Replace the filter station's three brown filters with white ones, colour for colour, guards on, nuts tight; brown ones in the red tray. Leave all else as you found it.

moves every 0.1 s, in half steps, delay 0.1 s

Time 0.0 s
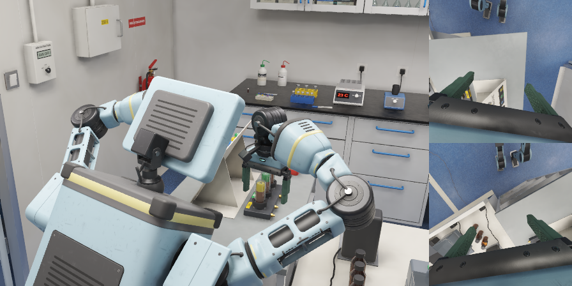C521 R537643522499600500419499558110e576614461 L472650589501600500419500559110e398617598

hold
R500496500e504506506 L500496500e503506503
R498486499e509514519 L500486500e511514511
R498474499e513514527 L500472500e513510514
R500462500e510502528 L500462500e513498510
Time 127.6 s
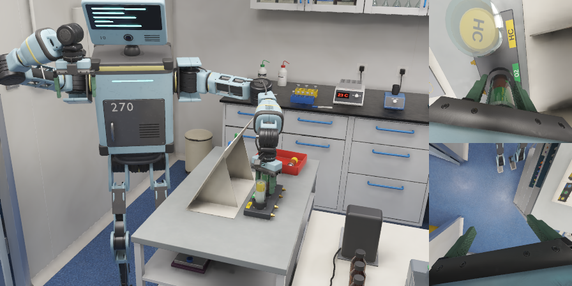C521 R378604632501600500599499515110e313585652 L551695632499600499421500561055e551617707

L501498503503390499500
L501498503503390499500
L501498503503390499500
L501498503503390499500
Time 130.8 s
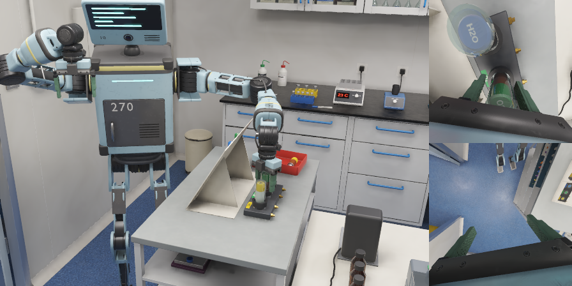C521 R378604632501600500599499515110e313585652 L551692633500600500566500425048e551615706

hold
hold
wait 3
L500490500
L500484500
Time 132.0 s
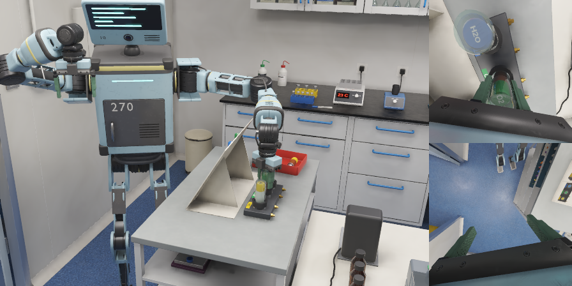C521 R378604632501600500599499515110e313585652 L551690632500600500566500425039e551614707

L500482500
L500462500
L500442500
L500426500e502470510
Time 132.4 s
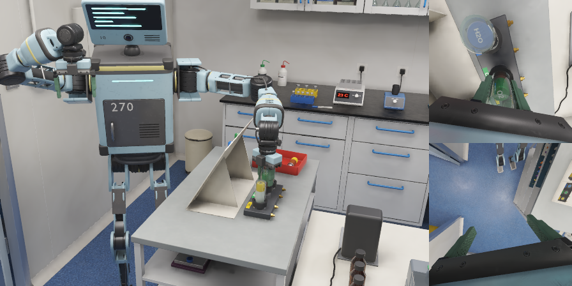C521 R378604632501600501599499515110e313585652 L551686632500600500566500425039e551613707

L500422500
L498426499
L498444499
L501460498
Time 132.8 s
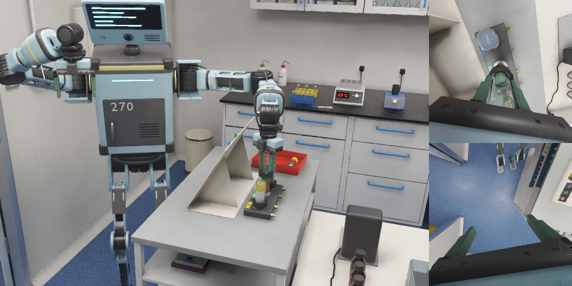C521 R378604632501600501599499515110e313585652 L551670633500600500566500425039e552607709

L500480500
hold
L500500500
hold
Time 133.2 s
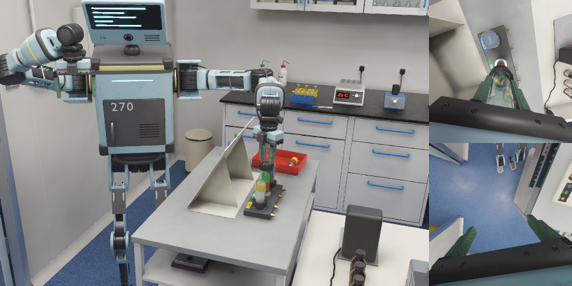C521 R378604632501600501599499515110e313585652 L551664632500600500566500425039e552605710

L501498503
L506486516
L513472531
L524472556
L531480576
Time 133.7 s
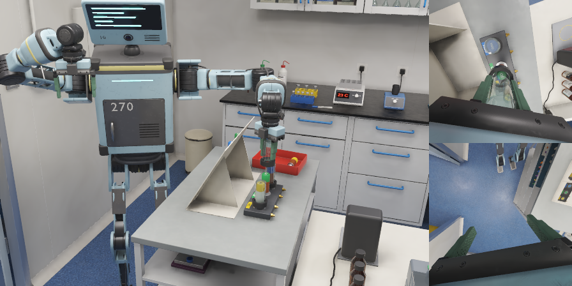C521 R378604632501600501599499515110e313585652 L553660637500600500566500425039e553605713

L537490587
L537498592
L537508592
L534520584
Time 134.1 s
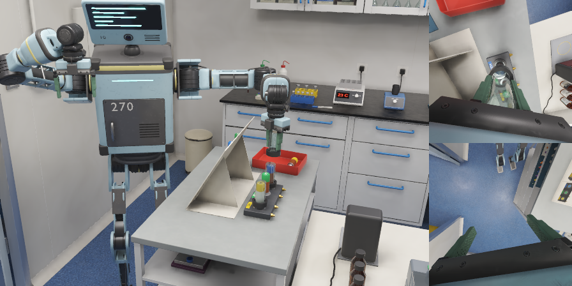C521 R378604632501600501599499515110e313585652 L561659657500600500566500425039e557608731

L527550565
L519576547
L513590531
L510594524
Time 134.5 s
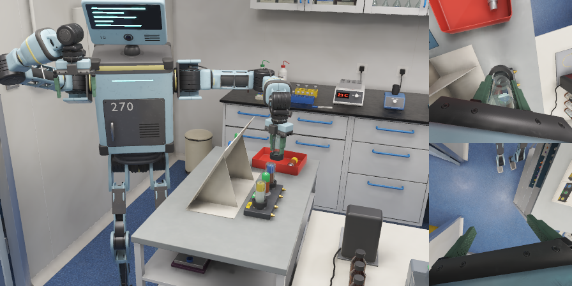C521 R378604632501600501599499515110e313585652 L567672670500600500566500425039e557613745

L509596521
L507592518
L506580516
L505566513
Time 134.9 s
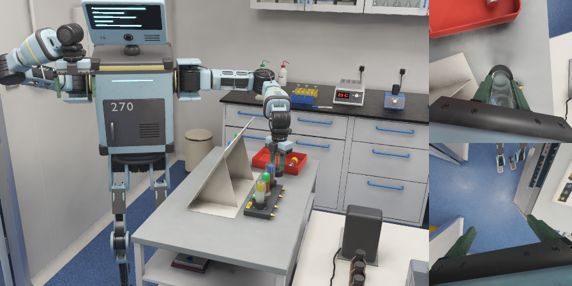C521 R378604632501600500599499515110e313585652 L569692674500600501566500425039e557614747

L503548508
L500530504
L499520502
L500512500500500500527
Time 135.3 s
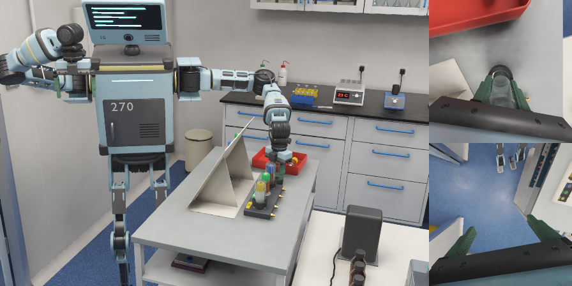C521 R378604632501600500599499515110e313585652 L569702676500600500566500425039e557615745

L501506498
L500502500
hold
hold
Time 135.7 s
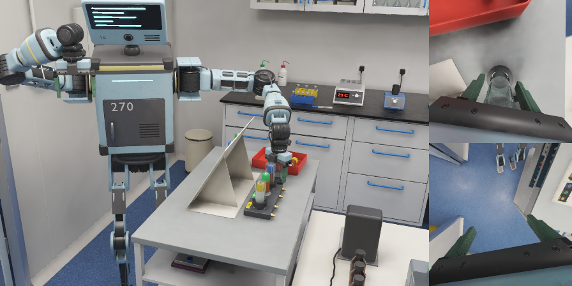C521 R378604632501600500599499515110e313585652 L569703675500600500566500425066e557615744

hold
L500478500
L500454500
L499430497
L501416498
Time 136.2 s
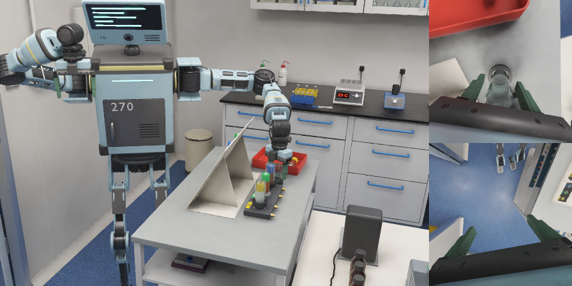C521 R378604632501600501599499515110e313585652 L569698676500600500566500425066e557615746

L499416497
L498426495
L491434481
L485442463500500500495
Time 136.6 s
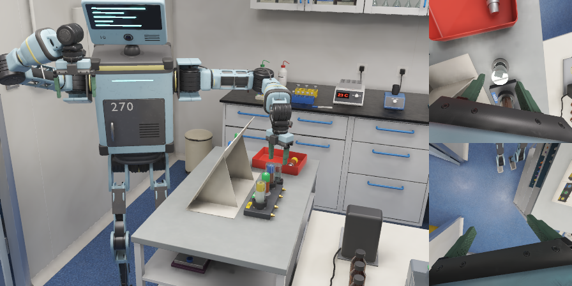C521 R378604632501600500599499515110e313585652 L569681675500600500566500425066e557614750

L476460438
L468476417500500500496
L463490408
L463498408500500500496e493488413
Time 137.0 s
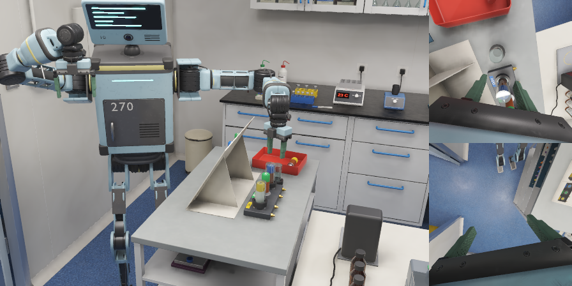C521 R378604633501600500599499515110e313585652 L564671663500600500566500425057e557612739

L462500410
L464498411
L466504421
L471510434
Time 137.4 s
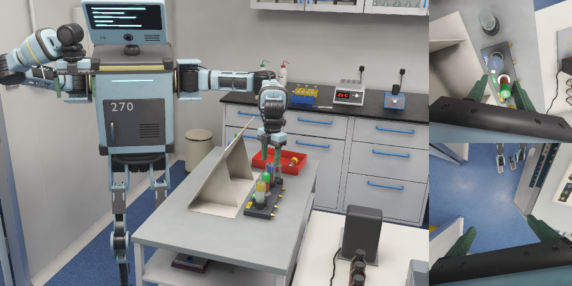C521 R378604632501600500599499515110e313585652 L556671643500600500566500425053e555610720

L485514459
L493518482500500500497
L498512495
hold
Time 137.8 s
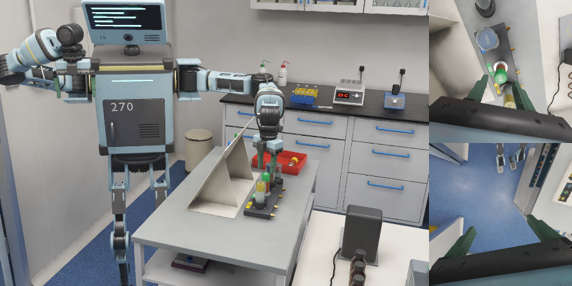C521 R378604632501600500599499515110e313585652 L551674633500600501566500425050e552611709

hold
hold
hold
L502518501
L502536501
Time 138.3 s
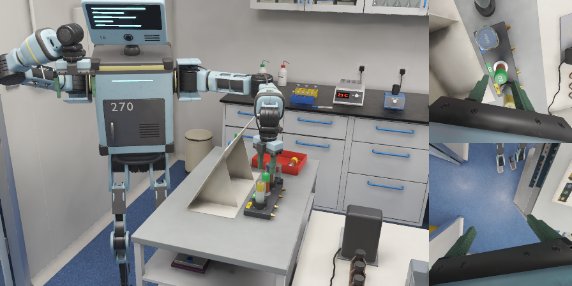C521 R378604632501600500599499515110e313585652 L551674632500600500566500425050e552611709

L499548502
L500546500
L500534500
L500522500
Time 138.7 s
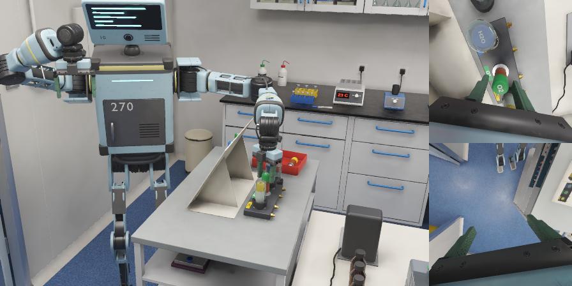C521 R378604632501600501599499515110e313585652 L552684632500600501566500425050e551614708

hold
hold
hold
L500500500500500500471
hold
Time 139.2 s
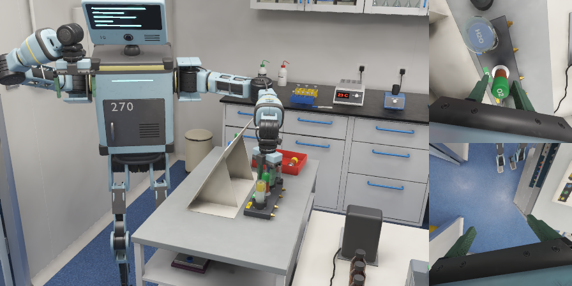C521 R378604632501600500599499515110e313585652 L552686633500600500566500425050e551615708

hold
hold
hold
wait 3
L500476500
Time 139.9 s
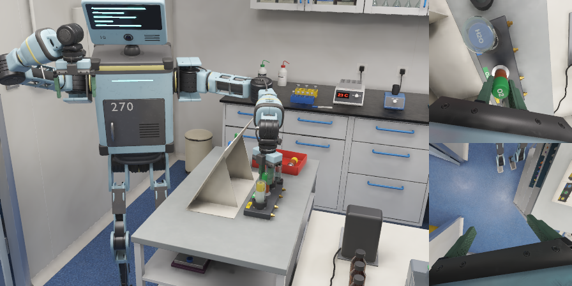C521 R378604632501600500599499515110e313585652 L552686632500600500566500425030e551615708

L500450500
L498430499e503472508
L497420501e502468510
L497408503
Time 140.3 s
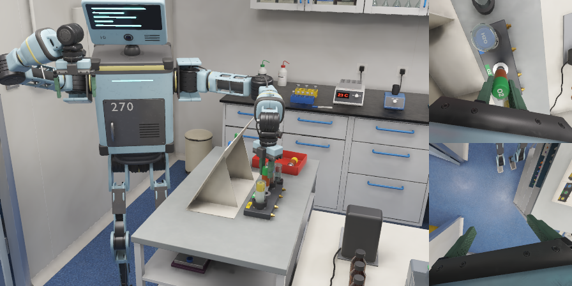C521 R378604632501600501599499515110e313585652 L551675633500600500566500425030e552610710

L495402507500500500500
L494404508
L495414507
L497440503
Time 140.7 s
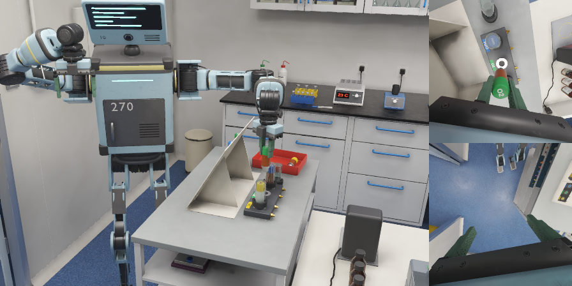C521 R378604632501600501599499515110e313585652 L551656634500600500566500425030e552606711

L497466501
L500484500
hold
L500500500
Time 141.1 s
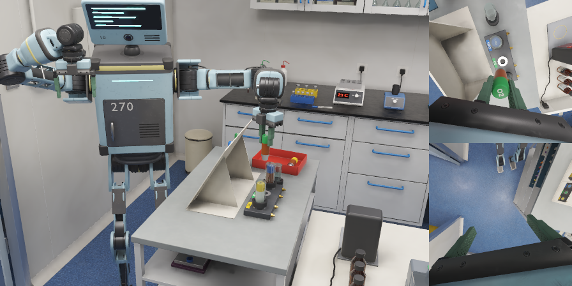C521 R378604632501600501599499515110e313585652 L550647635500600500566500425030e552603711

hold
B499500501
B495502509
B487504524
B477506541
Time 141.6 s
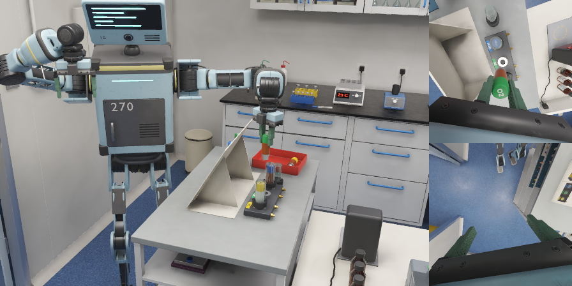C521 R379604632501600501599499516110e314585652 L551647636500600501566500425030e552603713

B469508554
B464509562
B462510566
B464509565
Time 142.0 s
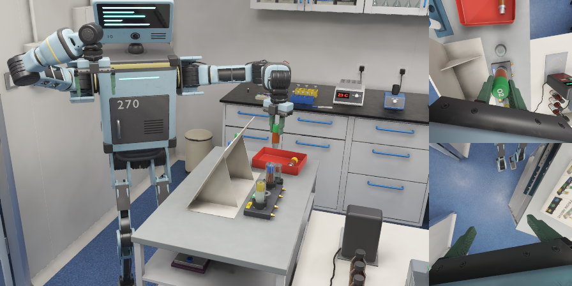C521 R396604642501600501595499531110e329585651 L566647672500600500577500436030e555603748

B468508559
B474507548
B482505533
B491503516
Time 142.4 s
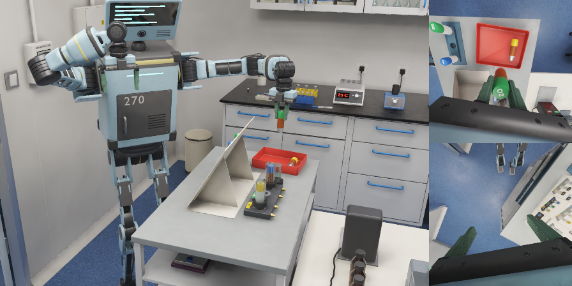C521 R414603656501600501588499547110e346585652 L575647716500600500587500451030e552603788

hold
hold
hold
hold
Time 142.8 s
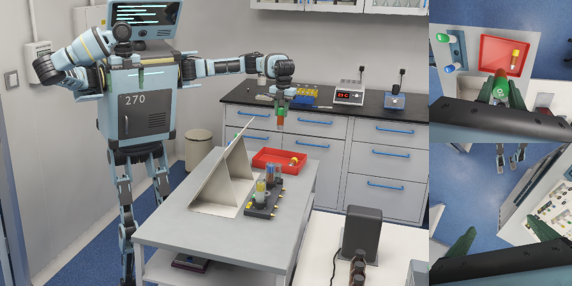C521 R417604658501600501587499549110e349585653 L576647722500600500588500453030e550603794

hold
hold
hold
L501512498503540497500
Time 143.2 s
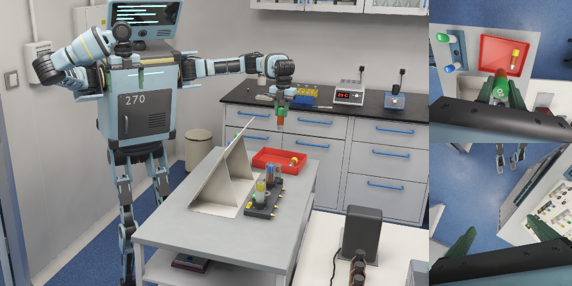C521 R417604658501600501587499549110e349585653 L576647722500600500588500453030e550603794

L502526501509580493500
L504532502508592490500
L505530498507594490500
L505528498505594489500
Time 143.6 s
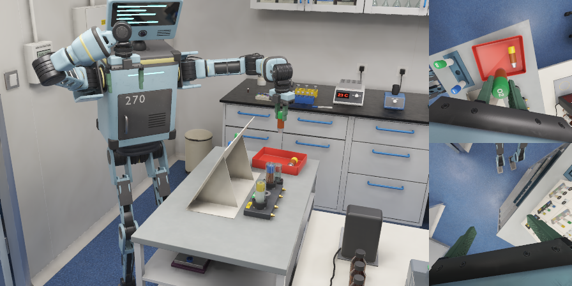C521 R417604658501600501587499549110e349585653 L577652722506600504557500418030e551605793

L506530496504594486500e500506522
L504530495499594487500e499506528
L502530494497596488500e499510534
L501528492494594489500
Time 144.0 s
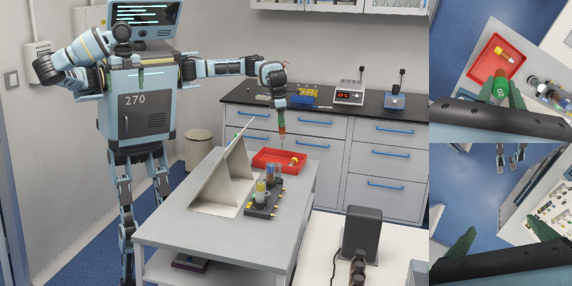C521 R417604658501600501587499549110e349585653 L578659721517599498489500401030e551607797

L500532494494594489500
L499530491491596490500
L499530491490596492500
L497528492487592495500
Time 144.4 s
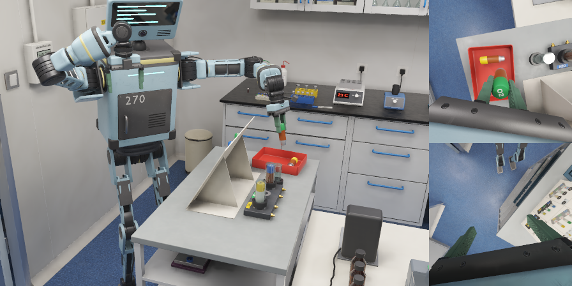C521 R417604658501600501587499549110e349585653 L578665719518596480426500433030e550610805

L496526494486586496500
L493524495488584497500
L493524495487582499500
L493524495488576502500e503504488
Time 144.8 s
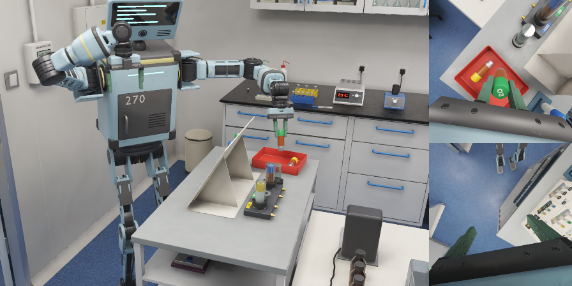C521 R417604658501600501587499549110e349585653 L577672718502593464400500493030e549613809

L494522498490564502500e505502478
L496516498493546501500
hold
L497504501500506500500
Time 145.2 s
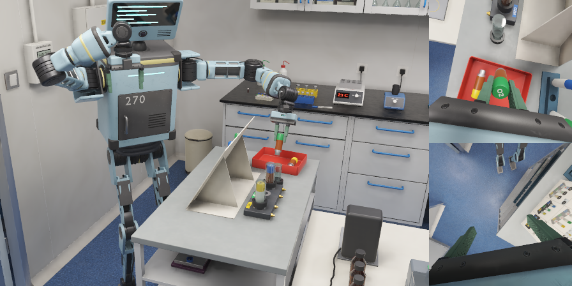C521 R417603658501600501587499549110e349585653 L576676717483590461408500540030e550614806

L499500502
hold
hold
L499520502500500500505
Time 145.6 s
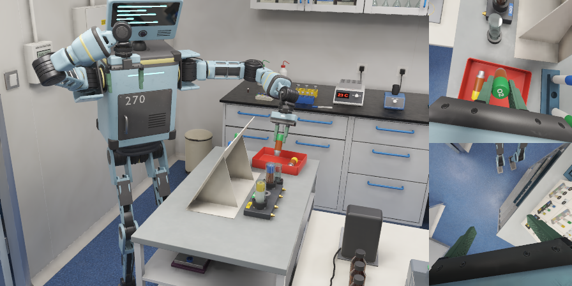C521 R417604658501600501587499549110e349585653 L576677717482590461409500542030e550614806

L499542502500502500500
L499558502
L502560501
L501550503
